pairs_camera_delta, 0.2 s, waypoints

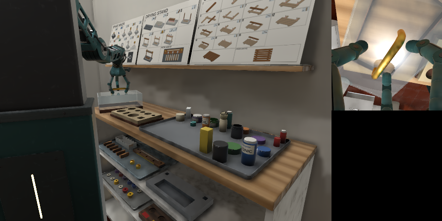R -293 -127 1166, -2 94 33, 37 32 -87, 72, tips 0 -43 153, 38 22 152, -40 23 152. Camera 287, -1 -97 -25

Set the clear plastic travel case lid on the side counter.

position x=+0 y=+0 z=-1 rotation rx=+0.0 ry=+0.0 rz=-0.1 grip=-1 thumb thumb_x=+0 thumb_y=+1 thumb_z=+0 index index_x=-1 index_y=-1 index_z=+0 middle middle_x=+1 middle_y=+0 middle_z=+1
